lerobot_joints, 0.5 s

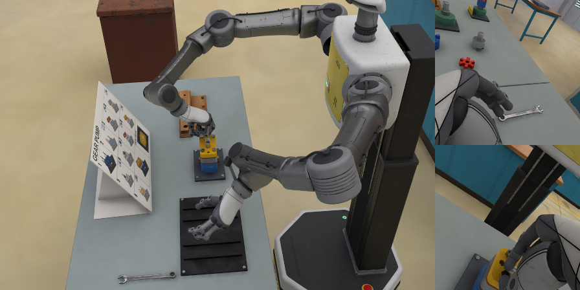R joints 87 25 -99 57 -49 96 45, 571 -32 117, -1 -4 -100, -100 4 1, 1, tips 18 39 122, 19 64 124, 7 47 73, -11 44 64. L joints 81 83 -99 127 -153 72 7, 597 383 157, 76 -27 -59, -18 -96 21, 68, tips 12 -9 134, 26 -93 135, 7 -93 135, -11 -44 71. Torso joints 764. Base. Camera 555 1336 1279, -2 -75 -66, -100 6 -3
{"right_j1.pos": 87.4, "right_j2.pos": 25.2, "right_j3.pos": -99.1, "right_j4.pos": 57.1, "right_j5.pos": -49.4, "right_j6.pos": 95.9, "right_j7.pos": 45.1, "right_grip.pos": 1, "right_thumb_x.pos": 17.7, "right_thumb_y.pos": 38.7, "right_thumb_z.pos": 121.9, "right_index_x.pos": 18.9, "right_index_y.pos": 63.9, "right_index_z.pos": 123.7, "right_middle_x.pos": 6.9, "right_middle_y.pos": 47.2, "right_middle_z.pos": 72.7, "right_ring_x.pos": -10.6, "right_ring_y.pos": 44.0, "right_ring_z.pos": 64.0, "left_j1.pos": 80.7, "left_j2.pos": 83.0, "left_j3.pos": -99.3, "left_j4.pos": 126.7, "left_j5.pos": -153.3, "left_j6.pos": 71.8, "left_j7.pos": 7.1, "left_grip.pos": 65, "left_thumb_x.pos": 11.7, "left_thumb_y.pos": -8.7, "left_thumb_z.pos": 133.9, "left_index_x.pos": 25.8, "left_index_y.pos": -92.5, "left_index_z.pos": 135.5, "left_middle_x.pos": 7.3, "left_middle_y.pos": -92.6, "left_middle_z.pos": 135.1, "left_ring_x.pos": -10.7, "left_ring_y.pos": -43.6, "left_ring_z.pos": 71.2, "t1.pos": 763.6, "forward.pos": 0.0, "left.pos": 0.0, "turn_left.pos": 0.0}

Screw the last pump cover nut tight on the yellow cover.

{"right_j1.pos": 97.6, "right_j2.pos": 18.5, "right_j3.pos": -105.6, "right_j4.pos": 67.6, "right_j5.pos": -74.4, "right_j6.pos": 101.0, "right_j7.pos": -3.3, "right_grip.pos": 5, "right_thumb_x.pos": 16.8, "right_thumb_y.pos": 35.7, "right_thumb_z.pos": 121.9, "right_index_x.pos": 17.9, "right_index_y.pos": 66.9, "right_index_z.pos": 123.7, "right_middle_x.pos": 6.9, "right_middle_y.pos": 47.0, "right_middle_z.pos": 76.9, "right_ring_x.pos": -10.6, "right_ring_y.pos": 43.9, "right_ring_z.pos": 71.0, "left_j1.pos": 80.8, "left_j2.pos": 83.0, "left_j3.pos": -99.2, "left_j4.pos": 126.9, "left_j5.pos": -153.1, "left_j6.pos": 72.0, "left_j7.pos": 7.0, "left_grip.pos": 66, "left_thumb_x.pos": 11.5, "left_thumb_y.pos": -8.2, "left_thumb_z.pos": 133.8, "left_index_x.pos": 25.7, "left_index_y.pos": -92.6, "left_index_z.pos": 135.5, "left_middle_x.pos": 7.2, "left_middle_y.pos": -93.4, "left_middle_z.pos": 135.1, "left_ring_x.pos": -10.8, "left_ring_y.pos": -43.2, "left_ring_z.pos": 70.6, "t1.pos": 762.7, "forward.pos": 0.0, "left.pos": 0.0, "turn_left.pos": 0.0}
